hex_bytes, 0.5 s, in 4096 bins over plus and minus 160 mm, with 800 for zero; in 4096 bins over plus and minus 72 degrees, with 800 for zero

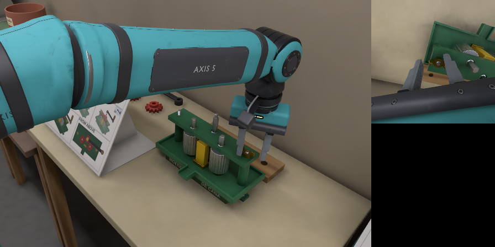R 162 446 540, 0 100 0, -96 0 29, 40. Base. Camera 591, 2 57 82, 100 -4 0

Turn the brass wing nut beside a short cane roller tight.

7F986C8037F9807688962800800800
